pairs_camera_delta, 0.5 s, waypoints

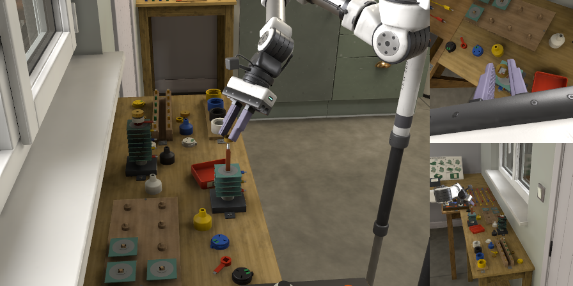R 32 -22 1185, -47 88 -5, -70 -34 63, 21. Base. Camera 737, 0 -88 -48

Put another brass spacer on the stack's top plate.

position x=-1 y=+29 z=+13 rotation rx=+0.0 ry=+0.5 rz=+0.2 grip=-10
